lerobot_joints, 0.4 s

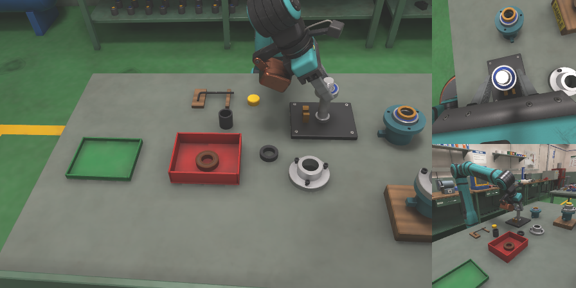R joints -3 -16 118 34 81 83, 476 146 109, -4 55 -84, 100 7 0, 51. Camera 1178 55 662, -67 -16 -73, -16 98 -7
{"j1.pos": -3.3, "j2.pos": -16.3, "j3.pos": 117.9, "j4.pos": 33.7, "j5.pos": 80.8, "j6.pos": 83.1, "grip.pos": 47}

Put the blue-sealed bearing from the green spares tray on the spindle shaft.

{"j1.pos": -3.3, "j2.pos": -15.4, "j3.pos": 122.5, "j4.pos": 34.2, "j5.pos": 76.2, "j6.pos": 80.1, "grip.pos": 37}
